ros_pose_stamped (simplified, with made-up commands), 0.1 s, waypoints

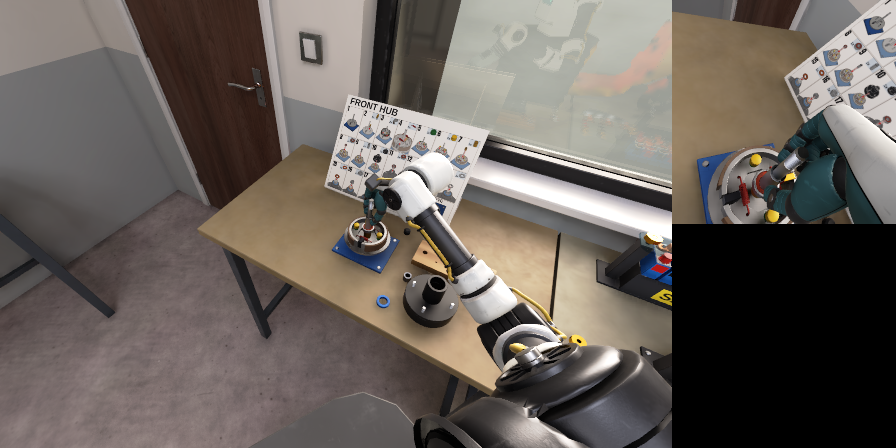R 498 -360 124, 3 21 -98, 99 -16 0, 14, tips 15 26 124, 15 68 125, 7 44 74, -10 40 65, -22 39 59. Base. Head -27 46. Camera 68 -42 653, 61 -31 -73, -45 -89 0
pose: {position: {x: 0.4984, y: -0.3603, z: 0.1236}, orientation: {x: -0.756, y: -0.645, z: -0.082, w: 0.071}}
gripper: {position: 0.0144}
thumb: {thumb_x: 0.0149, thumb_y: 0.0263, thumb_z: 0.1245}
index: {index_x: 0.0151, index_y: 0.0677, index_z: 0.1255}
middle: {middle_x: 0.0065, middle_y: 0.0436, middle_z: 0.0738}
ring: {ring_x: -0.0095, ring_y: 0.0401, ring_z: 0.0654}
little: {little_x: -0.0216, little_y: 0.0391, little_z: 0.0593}
base: {forward: 0.0000, left: 0.0000, turn_left: 0.000}
head: {pan: -0.472, tilt: 0.804}

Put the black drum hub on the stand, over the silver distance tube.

pose: {position: {x: 0.4975, y: -0.3664, z: 0.1360}, orientation: {x: -0.757, y: -0.646, z: -0.078, w: 0.069}}
gripper: {position: 0.0143}
thumb: {thumb_x: 0.0150, thumb_y: 0.0257, thumb_z: 0.1245}
index: {index_x: 0.0151, index_y: 0.0675, index_z: 0.1254}
middle: {middle_x: 0.0065, middle_y: 0.0437, middle_z: 0.0741}
ring: {ring_x: -0.0095, ring_y: 0.0402, ring_z: 0.0655}
little: {little_x: -0.0215, little_y: 0.0390, little_z: 0.0593}
base: {forward: -0.0003, left: -0.0005, turn_left: 0.000}
head: {pan: -0.475, tilt: 0.804}
